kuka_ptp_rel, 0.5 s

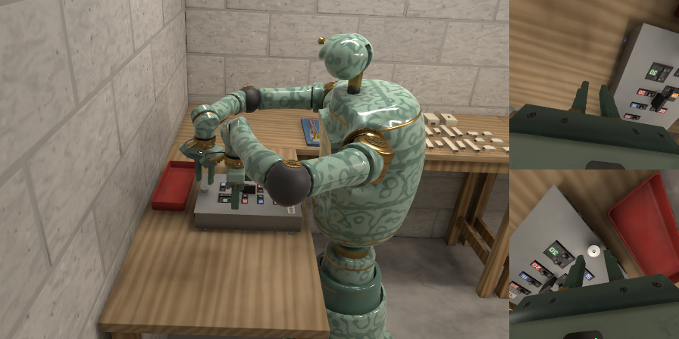R joints 93 10 -84 80 -135 115 146, 517 -11 968, 1 0 -100, 90 -43 1, 35. L joints 111 49 -98 122 131 -105 106, 410 192 1012, 0 0 -100, 0 -100 0, 22. Torso joints 307. Base. Camera 380 1212 1661, -2 -88 -47, -100 0 4

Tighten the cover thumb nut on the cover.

R: PTP_REL {A1 6.46, A2 4.52, A3 -4.07, A4 4.14, A5 8.48, A6 -2.53, A7 -35.75}
L: PTP_REL {A1 0.03, A2 -0.02, A3 0.00, A4 0.04, A5 0.02, A6 -0.01, A7 0.06}
